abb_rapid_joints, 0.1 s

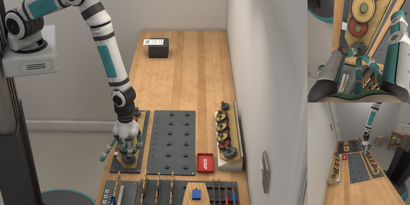R joints 43 54 109 0 17 7, 400 -314 64, 0 0 -100, 64 -77 0, 18, tips 0 -17 147, 102 -33 138, 10 14 147, -10 14 147, -106 -34 135. Torso joints 877. Base. Camera 293 -1779 1173, 12 84 -52, 99 -17 -4
MoveAbsJ [42.8,54.2,109.3,0.1,16.6,7.4], vmax, fine, tool0;
g_MoveTo 17.9;
Set_thumb [0.0,-16.7,147.4];
Set_index [102.2,-33.4,137.9];
Set_middle [9.8,13.6,146.7];
Set_ring [-10.0,14.3,147.1];
Set_little [-106.1,-34.4,135.3];
Set_torso [877.1];
Set_base [0.0,0.0,0.0];

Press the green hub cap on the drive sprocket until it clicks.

MoveAbsJ [42.8,52.8,110.0,0.1,17.2,7.5], vmax, fine, tool0;
g_MoveTo 23.3;
Set_thumb [0.0,-19.7,146.4];
Set_index [110.2,-36.4,130.9];
Set_middle [11.5,16.2,146.8];
Set_ring [-11.4,15.4,147.2];
Set_little [-111.1,-36.4,131.3];
